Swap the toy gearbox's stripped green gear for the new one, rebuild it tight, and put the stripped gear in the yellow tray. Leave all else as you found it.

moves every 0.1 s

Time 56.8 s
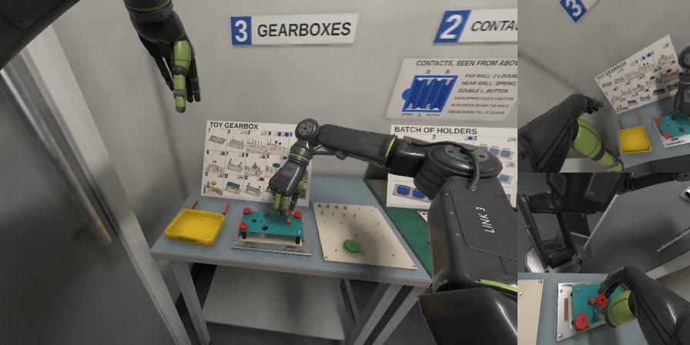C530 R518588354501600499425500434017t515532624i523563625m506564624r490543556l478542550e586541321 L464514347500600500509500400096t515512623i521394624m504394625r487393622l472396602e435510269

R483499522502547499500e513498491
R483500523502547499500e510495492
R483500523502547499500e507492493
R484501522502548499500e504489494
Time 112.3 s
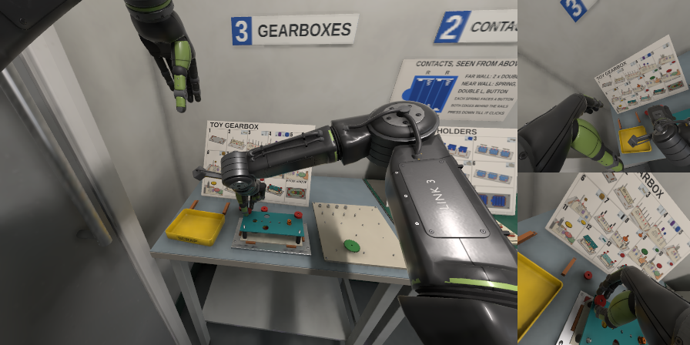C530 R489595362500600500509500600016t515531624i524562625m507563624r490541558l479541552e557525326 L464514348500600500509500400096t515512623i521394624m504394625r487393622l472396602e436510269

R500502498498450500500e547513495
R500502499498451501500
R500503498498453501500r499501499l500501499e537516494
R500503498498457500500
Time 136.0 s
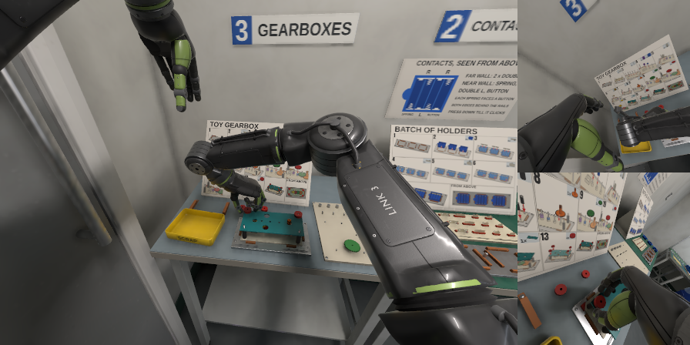C530 R489595362500600500598500521030t515524624i524569625m506569625r490540566l478539559e532531327 L465514348500600500509500400096t515512623i521394624m504394625r487393622l472396602e436509269

R499499498500533500500
R499498499500512500500
R500499499
hold
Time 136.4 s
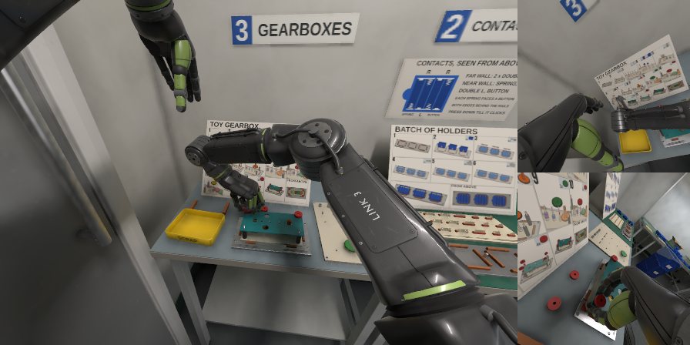C530 R489595362500600500600500491030t515524624i524569625m506569625r490540566l478539559e526532326 L465514347500600500509500400096t515512623i521394624m504394625r487393622l472396602e436509269

hold
hold
Rt500505500i500496500m500495500
hold
R500499499500498500500t500505500i500496500m500495500
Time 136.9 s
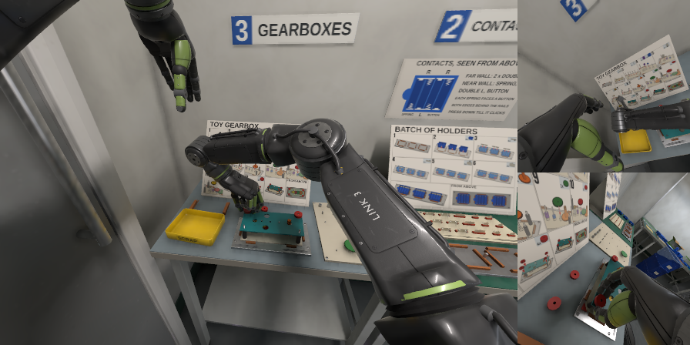C530 R489595362500600500600500492022t515528624i524566625m506565625r490540566l478539559e526532326 L465514348500600500509500400096t515512623i521394624m504394625r487393622l472396602e436509269

R500499499500497500500t500504500i500496500m500496500
R500499499500494500500t500502499i499499500m500499499
R500499499500490500500t501507498i499498499m500496498r500500498l501500499
R500499499500479500500t501512496i499496498m500495497r500500497l501500497
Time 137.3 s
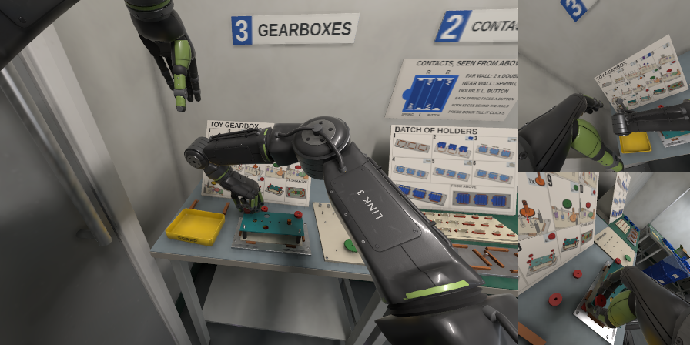C530 R489596362500600500600500505019t516530624i523564625m506563625r490540565l479539559e528531326 L465514348500600500509500400096t515512623i521394624m504394625r487393622l472396602e436509269

R500499499500468500500m500494498e515486498
R501499499499458500500t500512497i500496499r500500497l501500497
R501499499499452500500t500511497r500500497
R501500499499450500500t500512497i499496499l500500498e537487498
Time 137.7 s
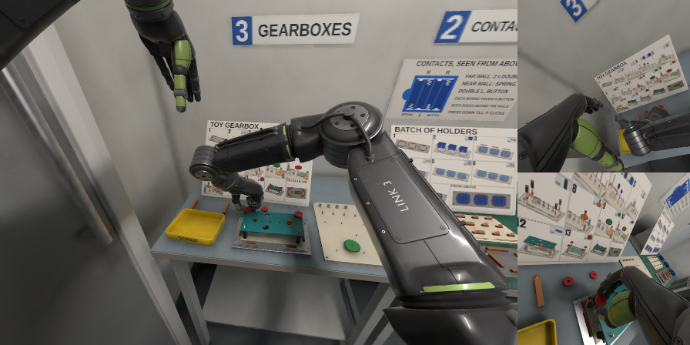C530 R489595362500600500576500565018t516530624i524563624m506563625r490540561l479539555e538525326 L465514348500600500509500400096t515512623i521394624m504394625r487393622l472396602e436510269

R501500499499450501500t500514496i499495499m500494498r500500497l500500498
R501500499498449501500t500516495i499494499m500493497l500500498
R501501499498449500500t500517494r500501497l500501498e548503498
R501502499499449500500t500517495i499494498
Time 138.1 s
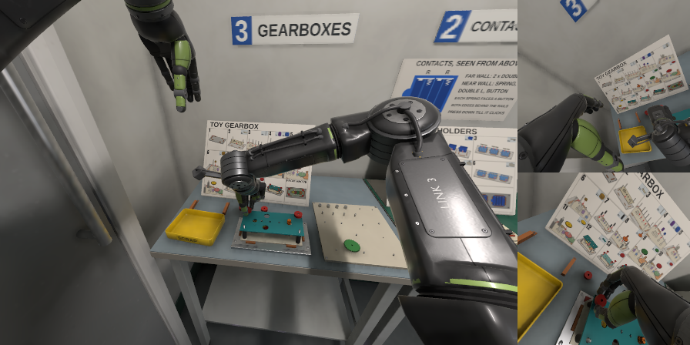C530 R489595362500600500509500600017t516531624i524563625m506562624r491541558l479540553e556524325 L464514348500600500509500400096t515512623i521394624m504394625r487393622l472396602e436510269

R501502499499450501500l500501499e548512495
R501502499498451501500r499501499l500501499
R500503498498453500500
R500503498498457500500
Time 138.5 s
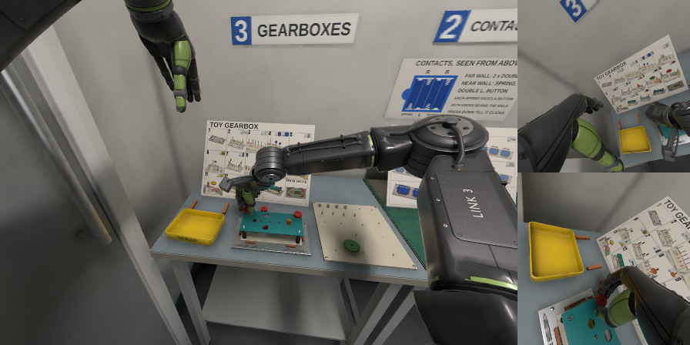C530 R489595362501600501441500581017t515532624i524563625m506563625r490542557l478541551e574530323 L464514348500600500509500400096t515512623i521394624m504394625r487393622l472396602e436510269

R500503498498461501500t500515495m500492497r500501499l500501499e518516498
R500503498498462501500e513522502
R499503498498462500500e508533507
R499503499498462500500e502541510
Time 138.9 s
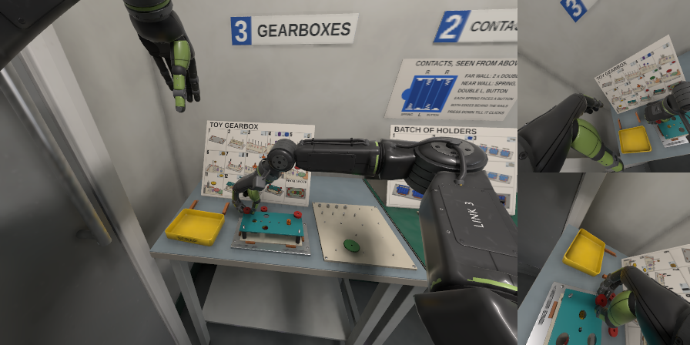C530 R489594362500600502409500542017t515531624i524563624m506563624r490542556l478542551e581539323 L464514348500600500509500400096t515512623i521394624m504394625r487393622l472396602e436510269

R500502499497460500500e494539511
R500502498497457500500
R499502498497454500500
R500501499497451500500
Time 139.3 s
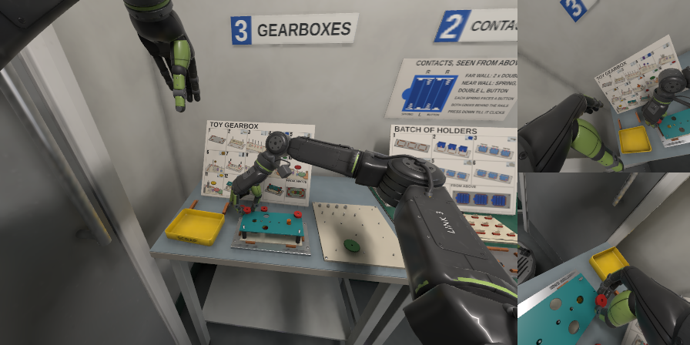C530 R489595362500600501402501481017t515531624i524562624m506562624r490542556l478542551e574551328 L464514348500600500509500400096t515512623i521394624m504394625r487393622l472396602e436510269

R500501499498449500500e453508515
R499500499498448500500
R499499499497453500500
R499500498498472500500
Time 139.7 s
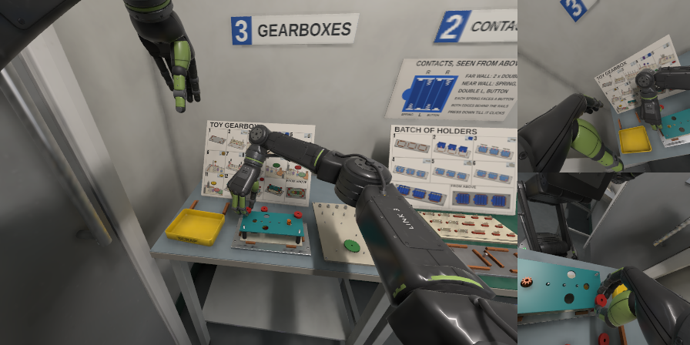C530 R489595362500600501445500417017t516531624i524563624m506562624r490542556l478542551e554554333 L464514348500600500509500400096t515512623i521394624m504394625r487393622l472396602e436510269

hold
hold
R500500498499500499500
hold
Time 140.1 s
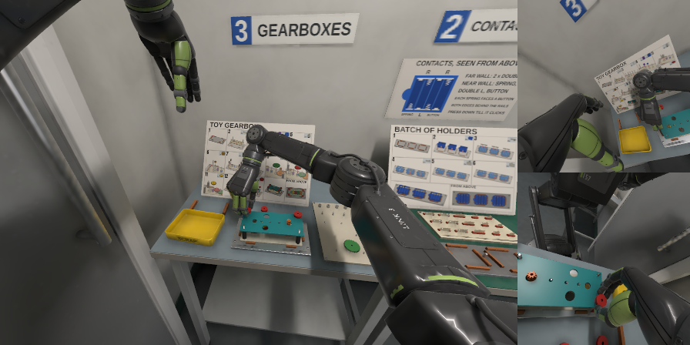C530 R489595362500600500447500415017t515531624i524563624m506562624r490542556l478542551e551554333 L464514347500600500509500400096t515512623i521394624m504394625r487393622l472396602e436510269

hold
R499500498500507500500t499512497i499496499m500495499
R499500498500516500500t500503499i500499500m500499500e516498499
R499501498501532499500t500499500i500501500m500501500
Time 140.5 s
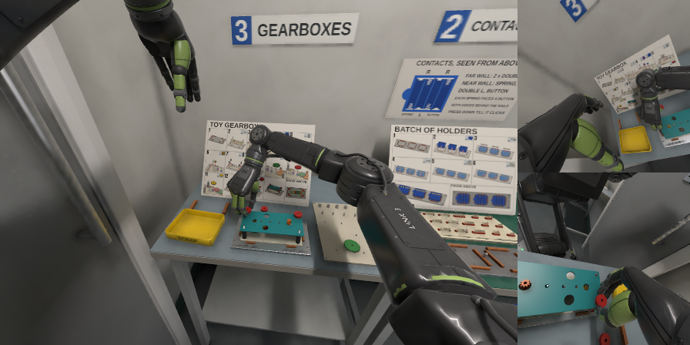C530 R489595362500600500434500425019t514530624i524563625m506563625r490542556l478542551e554553333 L464514348500600500509500400096t515512623i521394624m504394625r487393622l472396602e436509269

R499501498501547499500t501497500i500504500m500503500
R500500498501553500500t501497500i500504500m500504500e550495488
R499499498501553500500
R499498498501549501500e535484485
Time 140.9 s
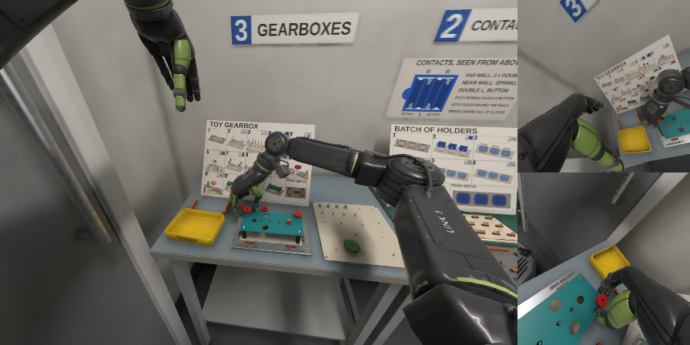C530 R489595362501600500400501492025t515526624i524567625m506567625r490542556l478542551e574551328 L464514347500600500509500400096t515512623i521394624m504394625r487393622l472396602e436509269

R499498498501544501500t500499500m500501500r500499502l500499501
R499498499501542500500t500499500m500501500r500500503l500498503
R499498499501541500500i500501500m500502500r500499503l500499503e507482493
R500498499501540500500t500499500r500497504l501499505
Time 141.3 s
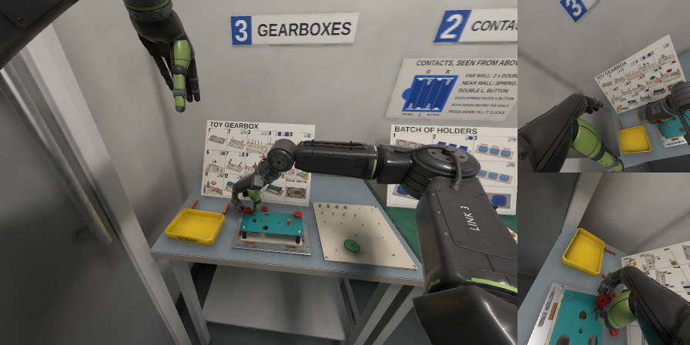C530 R489595362500600500414500551027t515526624i524568625m506568625r490541559l478541554e581543324 L464514348500600500509500400096t515512623i521394624m504394625r487393622l472396602e436510269

R500498499502541500500i500502501r500499506l501499504e494489500
R499498500502543500500l500500503
R499497500502546500500r500501503l500500502
R499497500501550499500r500500502l500500502
